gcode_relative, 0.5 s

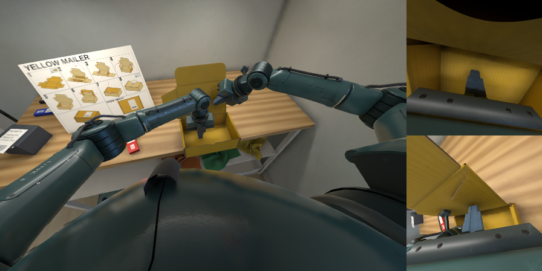R 530 -170 927, 48 43 -77, -4 -86 -50, 0. L 468 -83 795, 1 0 -100, -3 -100 0, 0. Base. Head -13 54. Camera 98 -15 1303, 58 -13 -80, -22 -98 0

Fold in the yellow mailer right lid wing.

T1 G91 G1 X-1.1 Y-0.7 Z1.2 A0.0 B0.1 C-0.3 S0.2
T2 G91 G1 X0.0 Y0.0 Z0.0 A0.0 B0.0 C0.0 S0.2
